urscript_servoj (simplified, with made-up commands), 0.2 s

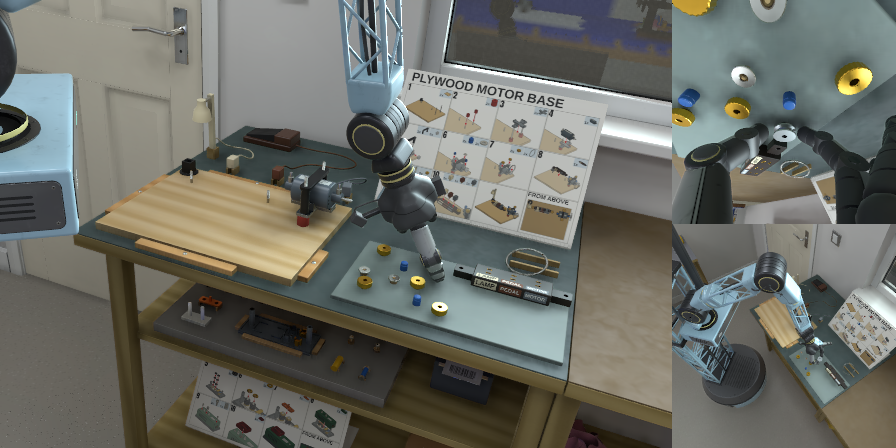R joints -6 52 5 114 -127 19 59, 744 72 24, 44 -12 -89, 26 97 0, 37, tips 0 -33 176, 30 124 157, 0 28 178, -30 124 157. Torso joints 600. Base. Camera 207 -774 615, 33 81 -48, 94 -33 8
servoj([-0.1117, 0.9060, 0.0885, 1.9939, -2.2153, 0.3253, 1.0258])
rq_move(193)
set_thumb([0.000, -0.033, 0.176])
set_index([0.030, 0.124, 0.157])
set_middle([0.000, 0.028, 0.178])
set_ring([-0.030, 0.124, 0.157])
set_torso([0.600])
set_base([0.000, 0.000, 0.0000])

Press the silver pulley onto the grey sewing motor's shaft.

servoj([-0.1063, 0.9087, 0.0933, 1.9919, -2.2220, 0.3250, 1.0291])
rq_move(208)
set_thumb([0.000, -0.028, 0.176])
set_index([0.030, 0.125, 0.157])
set_middle([0.000, 0.023, 0.178])
set_base([0.000, 0.000, -0.0004])
